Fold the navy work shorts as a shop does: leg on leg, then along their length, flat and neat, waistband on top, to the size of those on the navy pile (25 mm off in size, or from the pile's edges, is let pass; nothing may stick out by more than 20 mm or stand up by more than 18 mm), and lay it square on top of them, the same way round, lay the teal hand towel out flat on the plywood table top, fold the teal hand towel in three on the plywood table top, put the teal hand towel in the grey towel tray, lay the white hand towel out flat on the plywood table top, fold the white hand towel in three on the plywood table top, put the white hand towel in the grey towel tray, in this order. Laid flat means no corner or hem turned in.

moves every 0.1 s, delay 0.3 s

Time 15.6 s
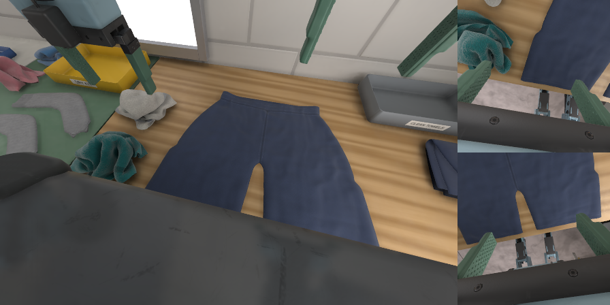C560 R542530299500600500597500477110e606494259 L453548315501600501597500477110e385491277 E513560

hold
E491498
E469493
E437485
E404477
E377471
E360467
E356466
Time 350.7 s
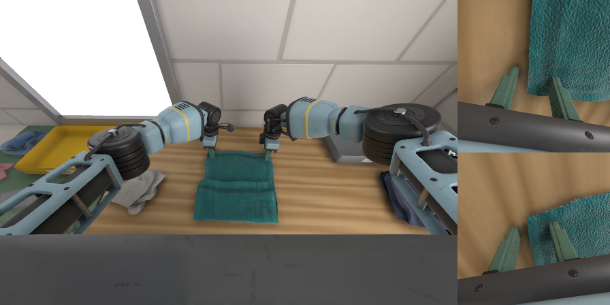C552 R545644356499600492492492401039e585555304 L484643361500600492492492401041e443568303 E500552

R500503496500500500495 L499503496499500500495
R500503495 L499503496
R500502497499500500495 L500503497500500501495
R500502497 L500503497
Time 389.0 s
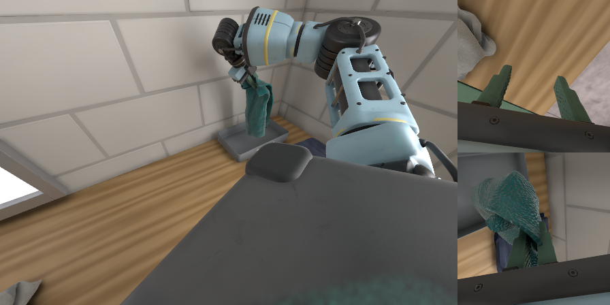C545 R532562412556575535560434545010e566520350 L396602211500600500576500435059e396548134 E450545

R526502526503502499500
R527504526503502498500
R525503524503501499500e503510502
R520502519503501499500
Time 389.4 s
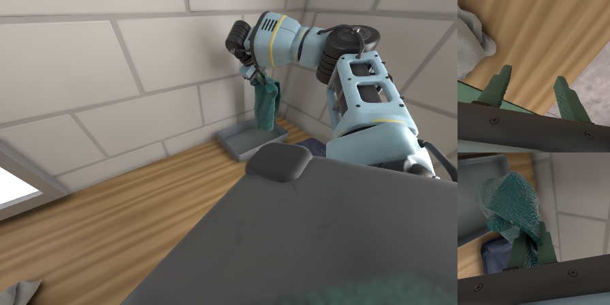C545 R543563423558573536560432542010e569524351 L395602211500600500576500435059e396548134 E450545

R514502513
R507500507
hold
hold
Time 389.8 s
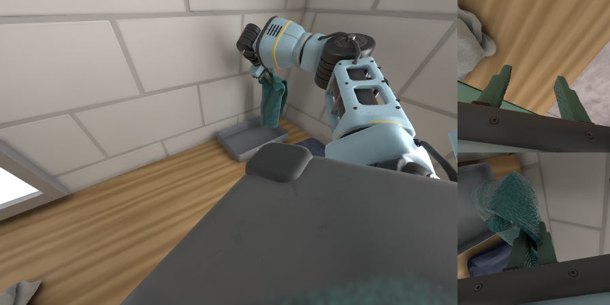C545 R553565432559571538560430539010e569527352 L395602211500600500576500435059e396548134 E450545

R500499500501501500500
R500500500
hold
hold
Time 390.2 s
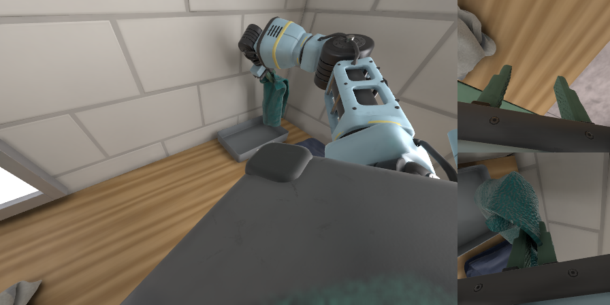C545 R554565434560571538559429539010e569527352 L396602211500600500576500435059e397548134 E450545

hold
hold
hold
hold
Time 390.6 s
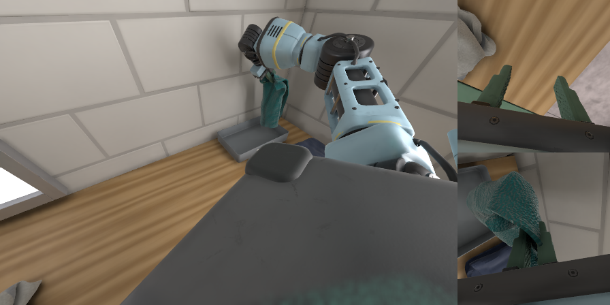C545 R554565434560571538560429538010e569527352 L396602211500600500576500435059e396548134 E450545

hold
hold
hold
hold
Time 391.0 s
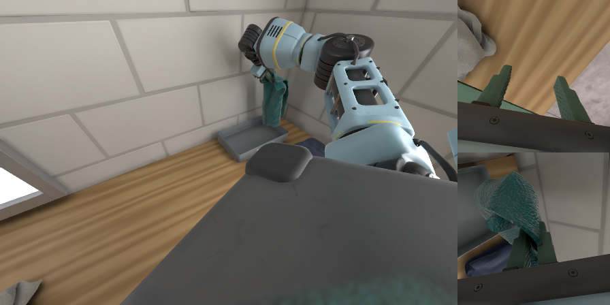C545 R554565434560571538560429538010e569527352 L396602211500600500576500435059e396548134 E450545

hold
hold
hold
hold
